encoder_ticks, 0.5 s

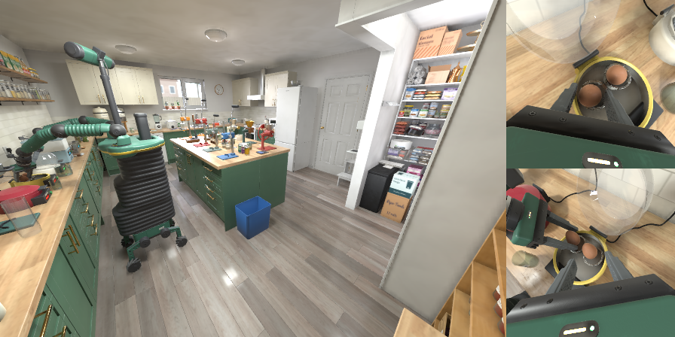R joints 61 80 74 81 126 -47 -42, 645 -286 1091, 39 43 -82, 74 -67 0, 59. L joints -13 80 30 49 -17 25 153, 683 -170 997, 35 -45 -82, -79 -61 0, 55. Torso joints 829. Base. Camera 167 1862 1530, -62 -69 -36, -74 67 0
2738,2956,2889,2964,3486,1510,1565,59,1899,2959,2386,2600,1851,2332,3789,55,829,0,0,2048

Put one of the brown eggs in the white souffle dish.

2738,2957,2889,2964,3487,1510,1565,59,1897,2960,2385,2596,1852,2336,3790,47,829,0,0,2048
